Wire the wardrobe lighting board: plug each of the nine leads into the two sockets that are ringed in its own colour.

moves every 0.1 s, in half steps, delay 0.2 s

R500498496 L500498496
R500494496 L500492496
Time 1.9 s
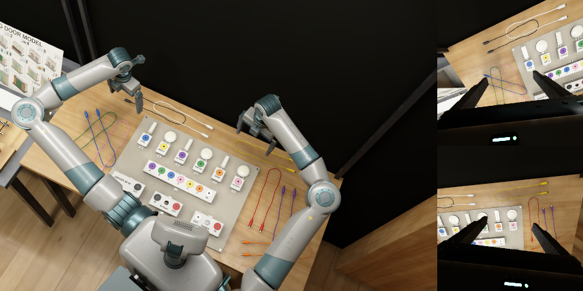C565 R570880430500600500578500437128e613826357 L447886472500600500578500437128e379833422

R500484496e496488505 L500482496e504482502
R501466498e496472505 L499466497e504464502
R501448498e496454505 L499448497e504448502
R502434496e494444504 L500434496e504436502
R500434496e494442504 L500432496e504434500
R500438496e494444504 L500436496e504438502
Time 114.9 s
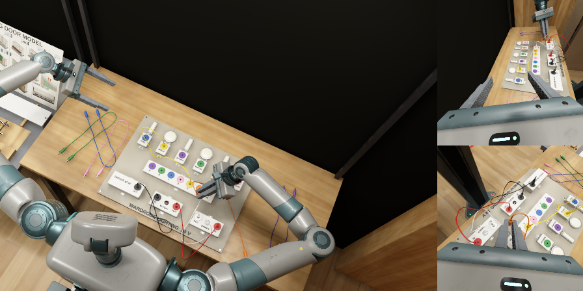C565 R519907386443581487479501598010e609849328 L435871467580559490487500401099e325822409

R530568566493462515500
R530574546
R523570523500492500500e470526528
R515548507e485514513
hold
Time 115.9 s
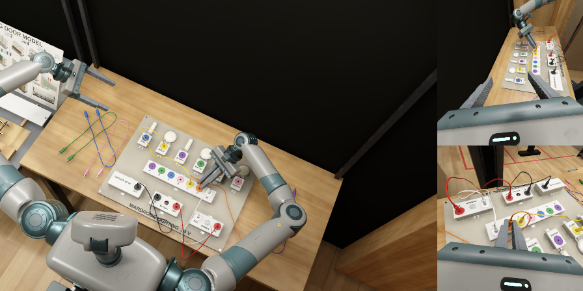C565 R523922400442571459442500582010e594861349 L435871467580559490487500401099e324823409

hold
R502498496
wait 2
R502504496498500504500
R502512495497500507500
R501520494494500508500
R502522496
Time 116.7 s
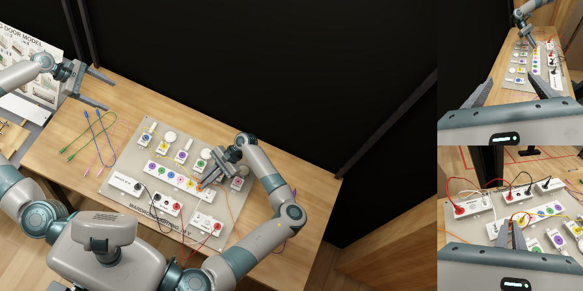C565 R523923400442571459442500582010e594861349 L435871467580559490487500401099e324823409

R501522498
R502524496
R503526497
R503528497
R503524497
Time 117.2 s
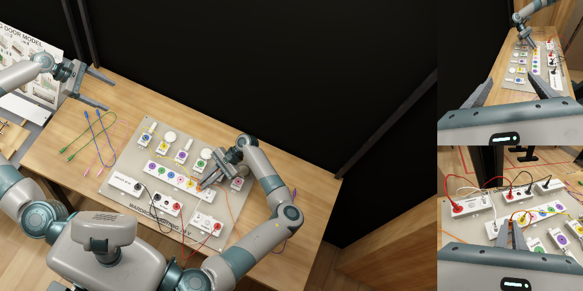C565 R523926400439567457442500582011e592865350 L435871467580559490487500401099e324822409

R503520497
R502510495
R502500495
R501496494
hold
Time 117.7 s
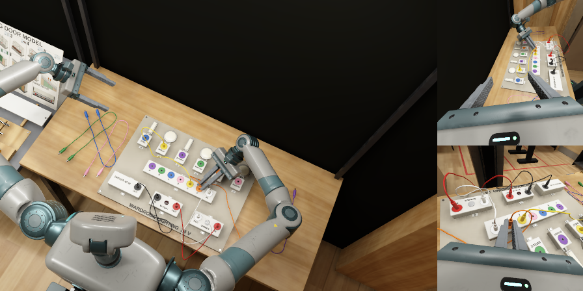C565 R523927400438566457442499582011e591866350 L434871466580559490487501401099e325822409

hold
R502496495501500498500
hold
hold
R502496496500500500516
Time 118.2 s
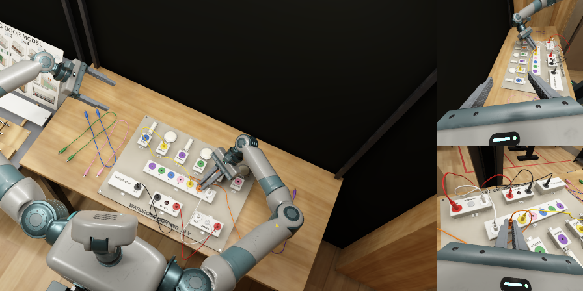C565 R523927400440568458443500582011e592865349 L435871467580559490487500401099e324823409

hold
R502498496
hold
R505492502
R517480510
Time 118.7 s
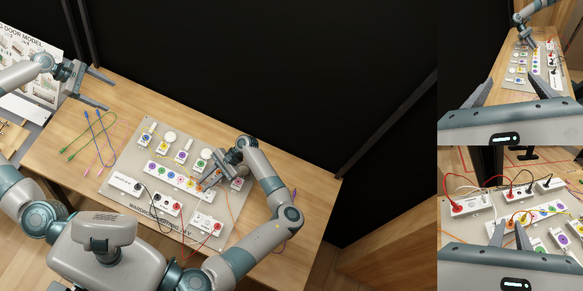C565 R523927399440568458443500582027e593865349 L435871467580559490487500401099e324823409

R533458519501502498500e503470508
R549434524502508495500e515454500
R554418517509522484500e542436470
R551410499514540473500e570422431
R544420474519556462510
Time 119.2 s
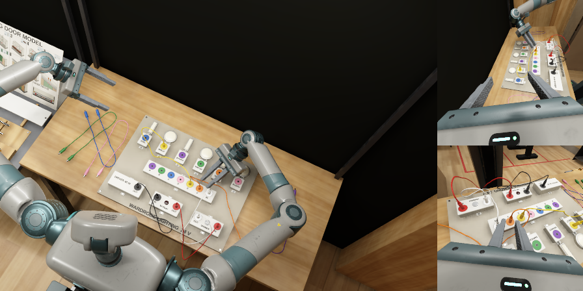C565 R528920403440569460445500583027e593861349 L435871467580559490487500401099e324822409

R541440457518566455500
R540464445515568452500
R541482442509568449500
R544492441505568450500
R546498437499570449500
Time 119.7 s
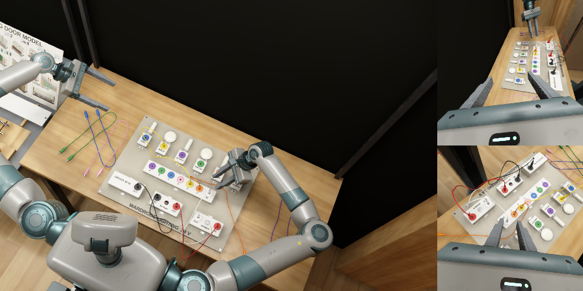C565 R538907397454588491482500598037e609845330 L435871466580559490487500401099e324823409

R547500433494570449500
R550500428489570451500e502458496
R549500425484570451500
R550498422479570453500
R547498420474570456500
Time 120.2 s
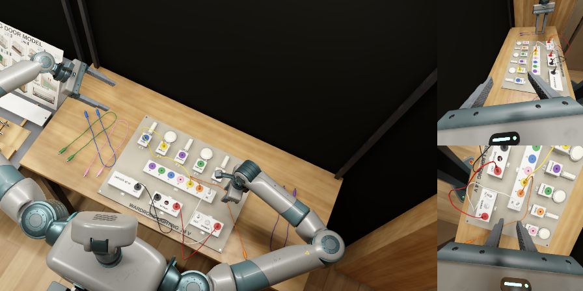C565 R547907384488599504531500595037e614835320 L435871467580559490487500401099e325823409

R546496417469570458500
R543496414463570460500
R542496411460568462500
R538498410456568467500e484478537
R535504406453568473500e490478522
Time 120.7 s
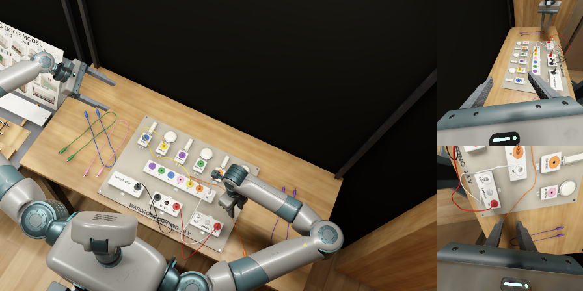C565 R556906368516597483573500568037e612830325 L435871467580559490487500401099e325823409

R534514404451570476500e496488509
R536532395450570480500e502502495
R535552397454564486500e508518482
R534576404462552492500e510540474
R527584420473538497500e510554474
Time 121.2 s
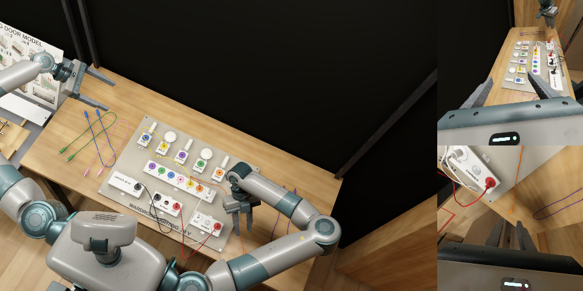C565 R564910348514582444597500525037e610828328 L435871467580559490487500401099e325822409

R520576441483522499500
R512552464492512499500
R506528481
hold
hold
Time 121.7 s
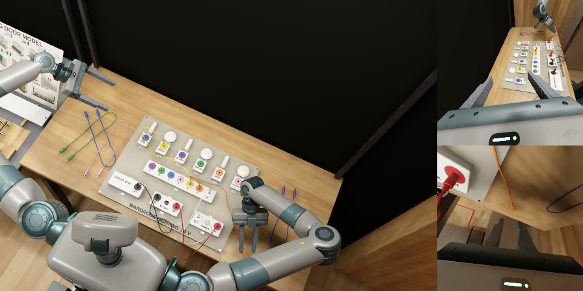C565 R568924335502571429600500503037e613836323 L435871467580559490487500401099e324823409

R501500498500500500500
hold
hold
R498518499500500500492
R498538499
R497554501500502500500
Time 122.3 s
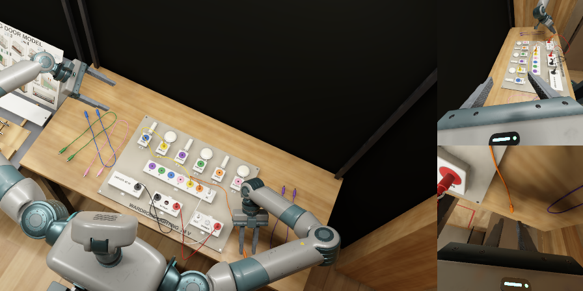C565 R568925335502571429600500503037e613837323 L435871467580559490487500401099e325823409

R498558499
R500548500
R499536497
hold
R501510498502500501472
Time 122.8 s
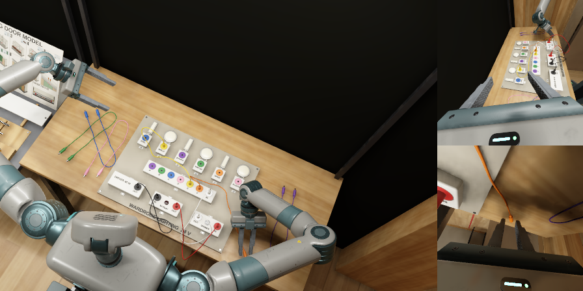C565 R568934335501570429600500502029e611843325 L435871467580559490487500401099e325823409

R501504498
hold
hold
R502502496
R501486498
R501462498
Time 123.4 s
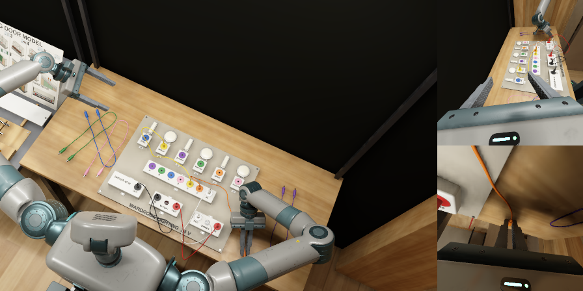C565 R568936335501570429600500502011e611844325 L435871467580559490487500401099e325822409

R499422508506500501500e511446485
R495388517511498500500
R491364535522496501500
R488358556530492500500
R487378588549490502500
